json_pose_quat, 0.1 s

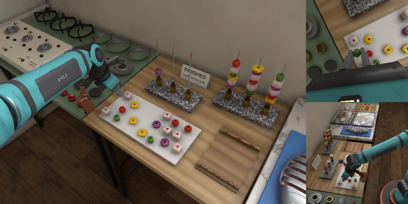R 596 145 86, 35 -11 -93, -29 -96 0, 22. Camera 120 -371 737, 55 41 -73, 54 -84 -6
{"arm": {"position": [0.596, 0.145, 0.086], "rotation": [0.028, 0.972, -0.144, 0.182], "gripper": 0.022}}

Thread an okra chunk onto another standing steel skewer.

{"arm": {"position": [0.621, 0.107, 0.150], "rotation": [0.029, 0.972, -0.145, 0.183], "gripper": 0.021}}
